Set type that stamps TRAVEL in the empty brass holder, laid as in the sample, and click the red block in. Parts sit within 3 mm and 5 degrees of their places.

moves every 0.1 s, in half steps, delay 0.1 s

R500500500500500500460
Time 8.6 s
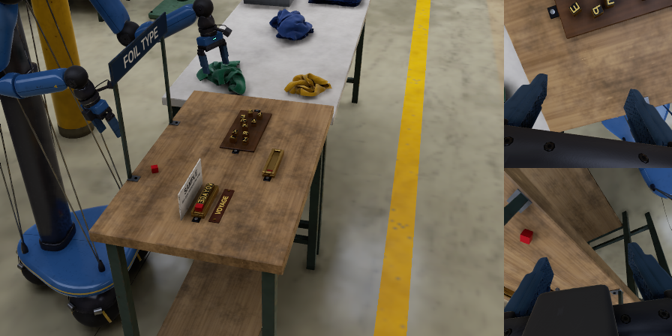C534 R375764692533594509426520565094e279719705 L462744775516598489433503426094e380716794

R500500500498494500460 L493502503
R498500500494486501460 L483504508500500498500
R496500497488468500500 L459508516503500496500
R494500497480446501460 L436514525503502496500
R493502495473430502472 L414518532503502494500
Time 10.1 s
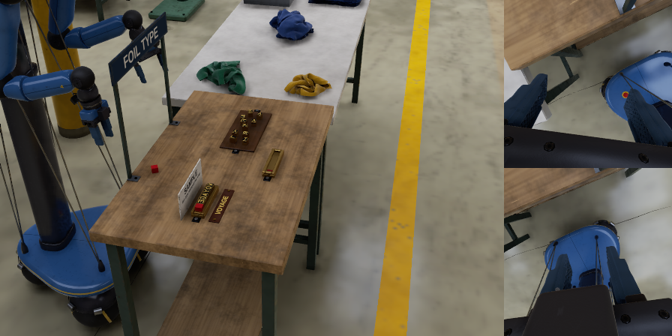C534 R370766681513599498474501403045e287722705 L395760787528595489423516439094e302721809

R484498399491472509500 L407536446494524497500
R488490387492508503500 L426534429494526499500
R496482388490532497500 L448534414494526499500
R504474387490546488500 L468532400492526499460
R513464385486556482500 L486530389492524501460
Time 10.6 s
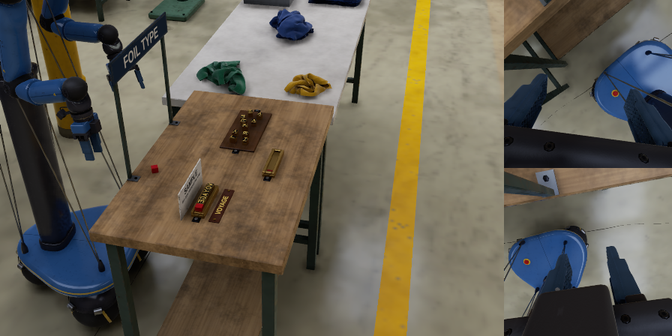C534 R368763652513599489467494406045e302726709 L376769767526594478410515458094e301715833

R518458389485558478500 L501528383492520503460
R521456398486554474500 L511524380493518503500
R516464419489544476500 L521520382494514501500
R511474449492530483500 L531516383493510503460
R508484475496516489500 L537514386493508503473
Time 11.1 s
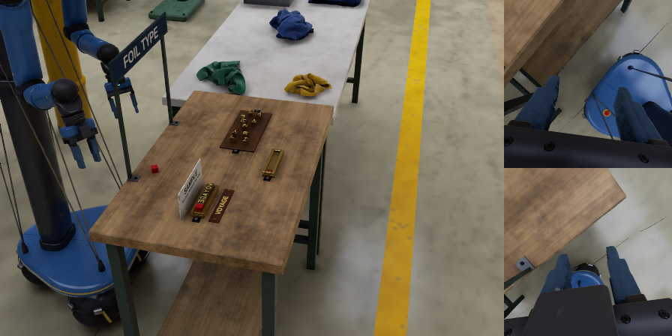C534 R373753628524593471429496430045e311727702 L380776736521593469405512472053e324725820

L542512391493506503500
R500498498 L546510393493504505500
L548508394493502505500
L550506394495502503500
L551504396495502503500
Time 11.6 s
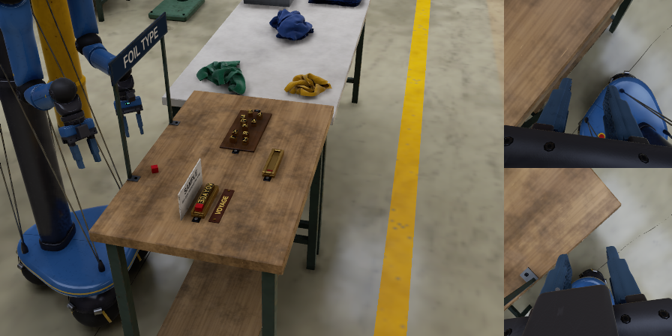C534 R373752627525592470427497432045e312727702 L393779706516592464403507475040e341727795

L553502397495500505500
L557502399495498505500
R500500502 L554500405495498503500
L549498416495498503500
L538496433495498503500
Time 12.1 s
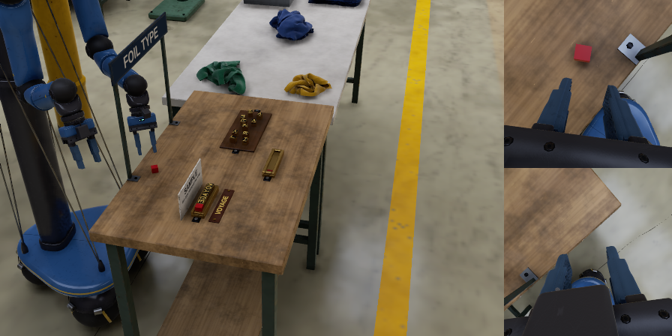C534 R373753627525592470427497432045e311727702 L408780679512591460404501474040e357719769

L524496457
L513498480
L505500495500500500500
hold
hold
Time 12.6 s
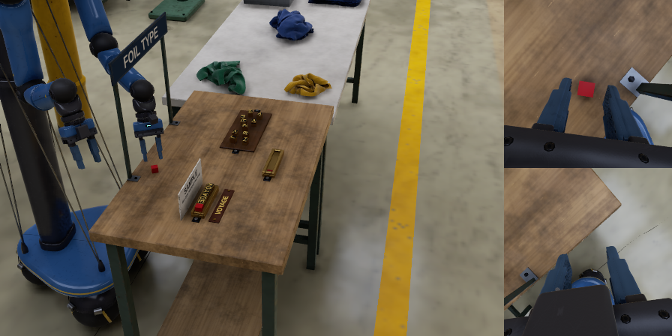C534 R373752627525592470427497432045e311727702 L412780673511591459404500473040e362715763

hold
L500514498
L502528498
L500530500
L500524500
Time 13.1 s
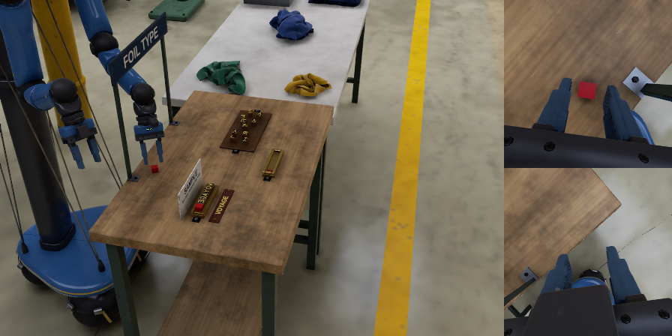C534 R373753627525592470427497432045e311727702 L412784673511591459404500473040e362714762

L500514500
L500508500500500500460
hold
hold
hold
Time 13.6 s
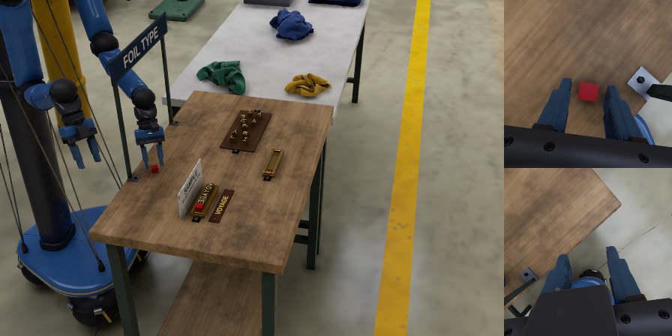C534 R373752627525592470427497432045e311727702 L412787673511591459404500473026e363713761

hold
hold
L500498500
L500488502
L495478509
L484470530
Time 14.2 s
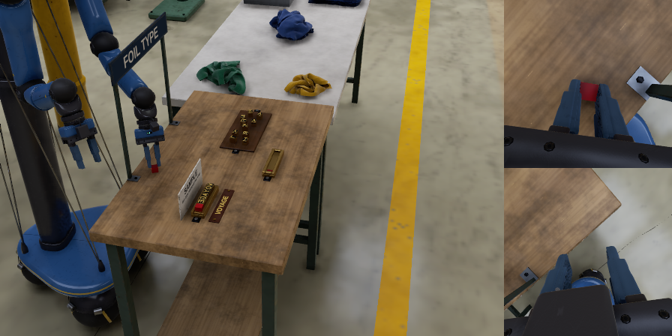C534 R373753627525592470427497432045e311727702 L412785673511591459404500473021e362714763

L470466556500500498500
L456470580501500496500
L447480597503500496500
L445486603505502497500
L444488605505502495500
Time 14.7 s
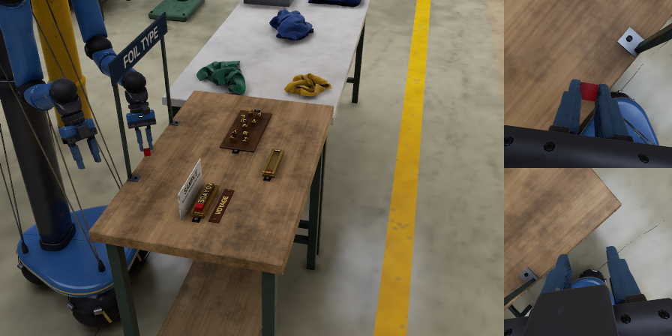C534 R373752627525592470427497432045e311727702 L401778693514591460404503473021e347725785

L446488605505500493500
L447486603505500495500
L447482603505500495500
L447482601507500495500
L452482592507500495500
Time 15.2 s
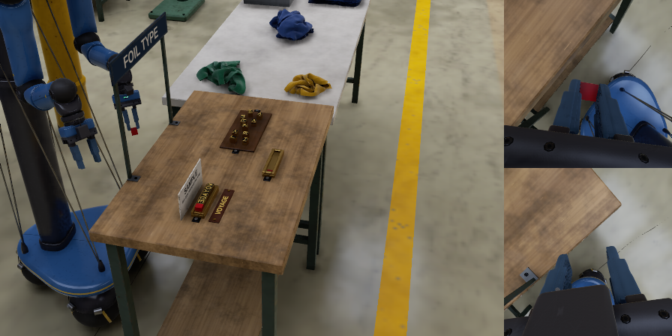C534 R373753627525592470427497432045e312727702 L386773721519591464404510474021e330727811

L460482577
L474488551502500498500
L486494528502500498500
L494498513
hold
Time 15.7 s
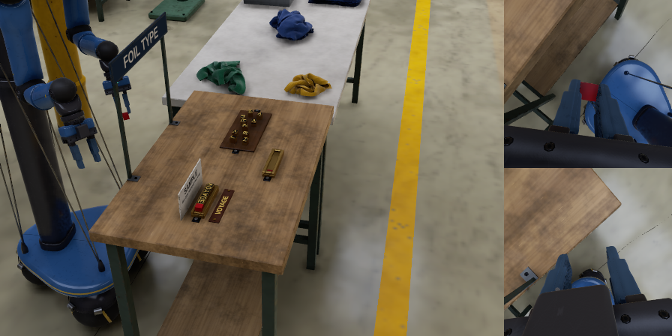C534 R373752627525592470427497432045e311727702 L378770736521592467404513474021e323724823

hold
hold
hold
B499498501
B498495503
B497492505
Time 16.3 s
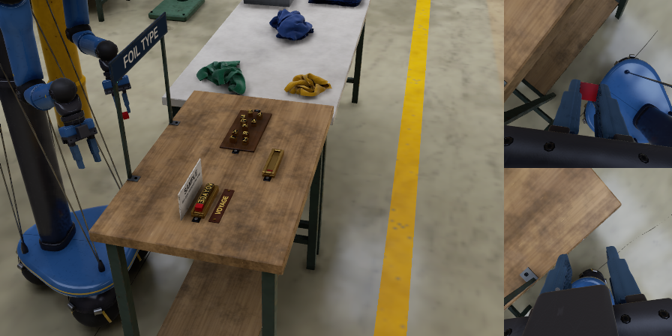C534 R373752627525592470427497431045e311727701 L378770736521592467404513474021e322724822

B497489507
B495485509
B494482510
B493479512
B492477514
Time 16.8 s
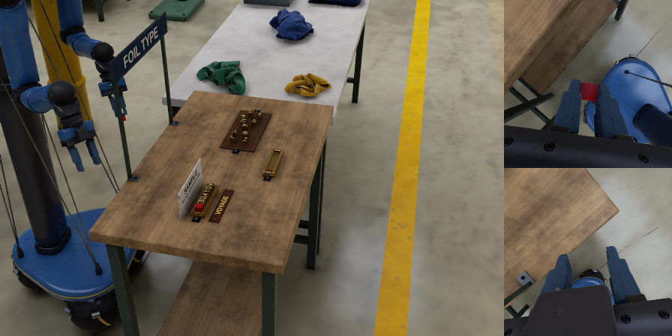C534 R373752622526592471429497429045e309727694 L375770731522592468405513471021e315724814

B491474516
B491471518
B490467520
B489465521
B488463522
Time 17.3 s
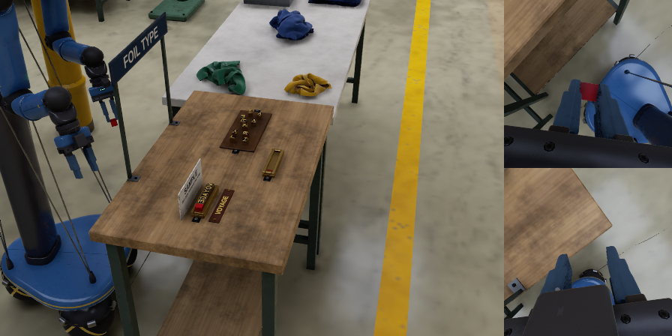C534 R374752612528592472434497425045e305727678 L368770721524592469407513465021e303724799

B487461523
B487460524
B487458526
B486456527
B485454528
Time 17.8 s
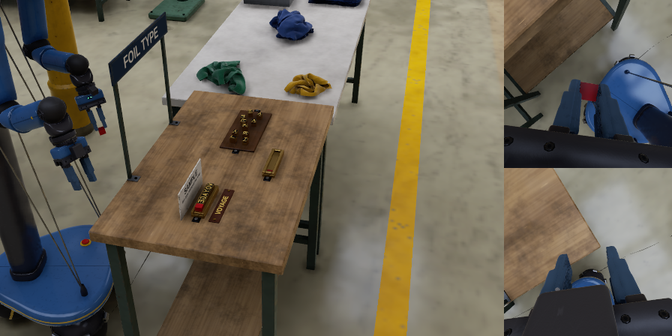C534 R377752598530592475442497419045e301727657 L360770706527592472411513456021e287724777

B485453528
B485452529
B485451529
B485451529
B485451530
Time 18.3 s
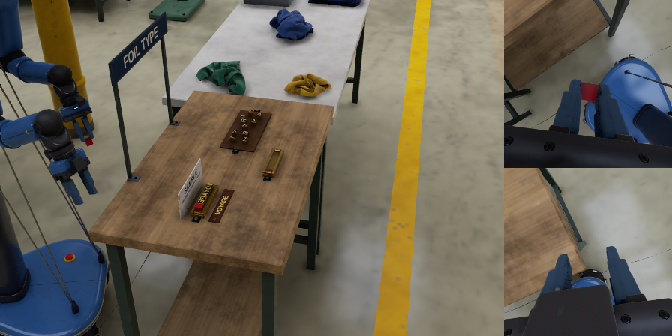C534 R381752581533592479451497413045e300727632 L353770687530592475416513447021e273724750

B484451530
B484451530
B484451529
B485451529
B485452529
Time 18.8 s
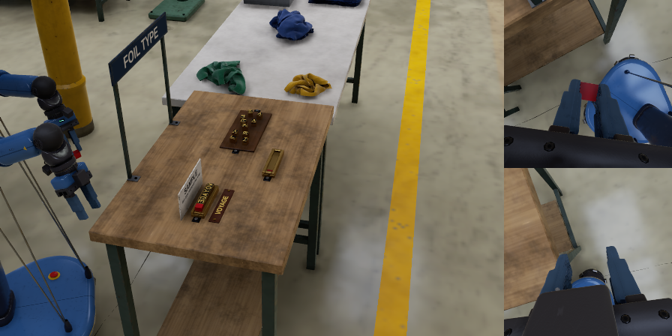C534 R387752565535592483462497408045e301727606 L347770667533592479423513437021e260724720

B485453528
B486455527
B486456527
B487458526
B487460524
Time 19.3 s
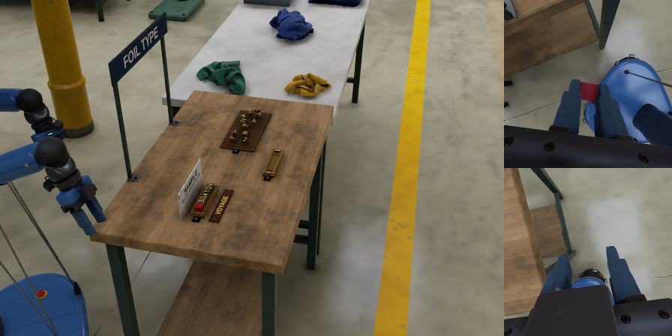C534 R395753551537592487472497404045e305727583 L344770648535592482430513429021e252724692

B488462523
B488464522
B489466521
B490468519
B491471517
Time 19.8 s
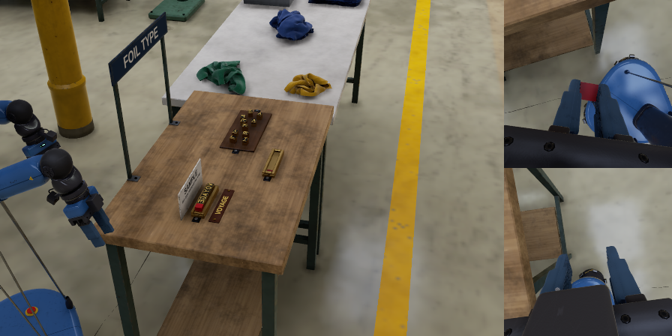C534 R403753540538592490480497402045e309727565 L343770633536592485437513424021e248724670

B491474515
B492477514
B493481512
B494484510
B495486508
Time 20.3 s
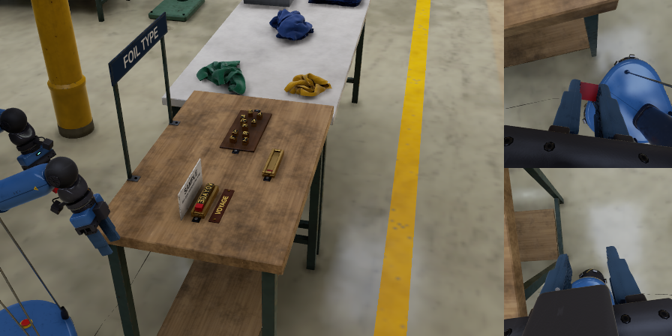C534 R408753534538592492485497401045e313727554 L344770623537592487441513420021e247724656

B497489507
B498493505
B499496502
hold
B500498501
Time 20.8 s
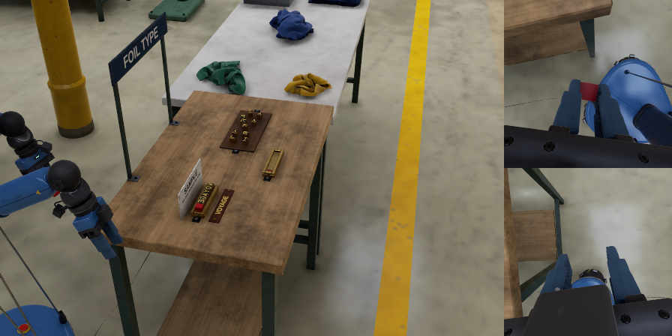C534 R410753532538592493487497401045e314727551 L344770619537592488442513419021e246724651

B500496503
B500492505
B500489506
B500487508
B500485509
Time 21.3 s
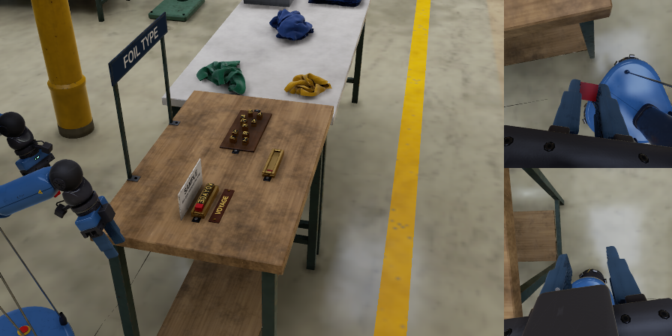C534 R412752531539592493489497401045e317727548 L345770618538592488444513418021e247724647

B500482510
B500479512
B501477514
B501475515
B501473516
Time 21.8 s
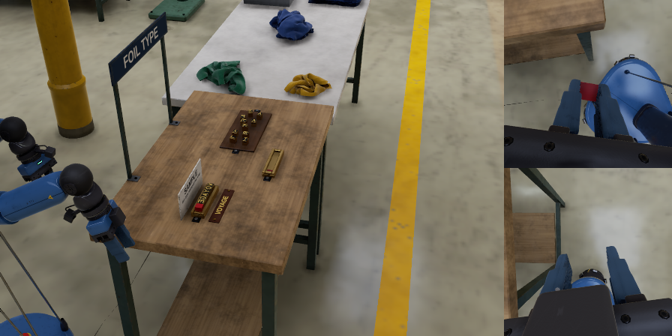C534 R420752528539592495493497400045e325727540 L349770611538592490447513416021e251724635

B501470518
B501468519
B500466520
B501464522
B501461523
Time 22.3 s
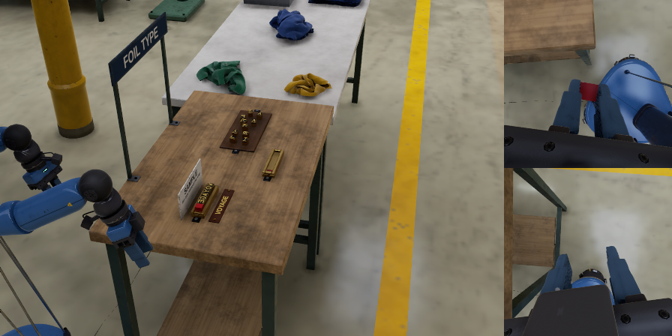C534 R433752523539592498500497400045e338727528 L356770601539592493454513412021e256724617

B501459524
L502500498 B501457525
B502456527
B502454528
B502452529
